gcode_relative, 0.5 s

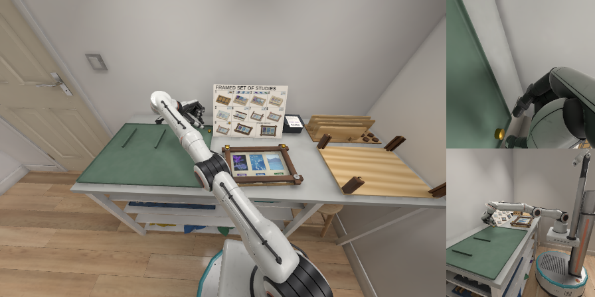R 747 406 69, 10 -64 -76, 99 15 0, 18, tips 21 39 177, 30 94 178, 2 62 106, -14 58 94, -30 55 85. Base. Camera 22 171 608, 70 10 -71, 15 -99 0

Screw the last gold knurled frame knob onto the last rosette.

G91 G1 X0.0 Y0.0 Z0.0 A0.0 B0.0 C0.0 S11.7
M100 (thumb) 0.1 7.1 0.0
M100 (index) -0.4 2.2 0.1
M100 (ring) -1.2 0.1 0.0
